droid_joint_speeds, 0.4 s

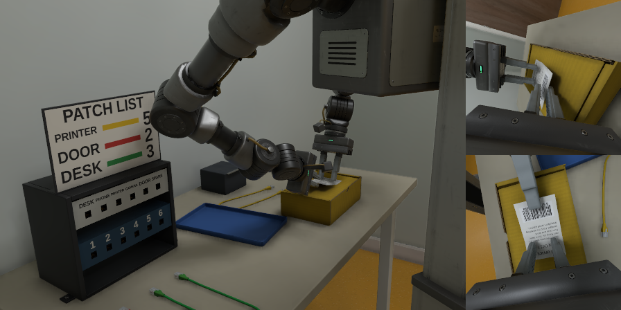R joints 76 22 -119 83 -43 10 32, 476 -126 88, -18 33 -93, 87 49 0, 30. L joints 54 20 -121 97 23 -26 -31, 437 -52 97, 43 -75 -50, -24 44 -87, 12. Torso joints 906. Base. Camera -513 625 501, 88 -39 -27, -42 -91 -4

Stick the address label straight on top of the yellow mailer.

[0.00, 0.00, 0.00, 0.00, 0.00, 0.00, 0.00, 0.73, -0.02, 0.18, -0.05, 0.22, 0.11, -0.02, -0.16, 0.89, 0.000, 0.000, 0.000, 0.000]
